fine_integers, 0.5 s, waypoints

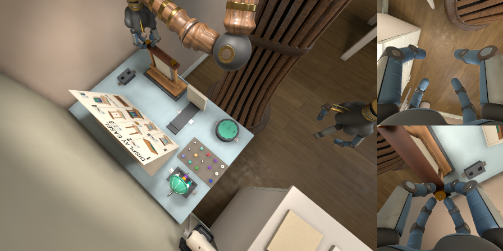R 222 -563 1058, -1 0 -100, -19 -98 0, 33, tips 0 -26 179, 26 0 179, 0 26 179, -27 0 179. L 347 308 1014, 0 0 -100, -71 -71 0, 90, tips 0 55 179, 55 0 179, 0 -55 179, -54 0 179. Base. Camera 745 -161 1740, -28 -11 -95, -34 94 -1
22179,-56279,105757,31233,-3038,-95,3301,0,-2630,17916,2625,-15,17866,-19,2631,17905,-2665,39,17926,34669,30768,101358,29020,-11986,27,8989,0,5479,17880,5474,-1,17886,-1,-5470,17886,-5432,1,17907,0,0,0

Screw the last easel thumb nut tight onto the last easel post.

22145,-56295,105759,28291,13681,-23,3296,0,-2655,17837,2625,-48,17842,-20,2620,17908,-2713,47,17859,34707,30743,101399,29026,-11988,31,8991,0,5470,17883,5478,0,17916,-1,-5475,17916,-5477,1,17915,29,1,-4
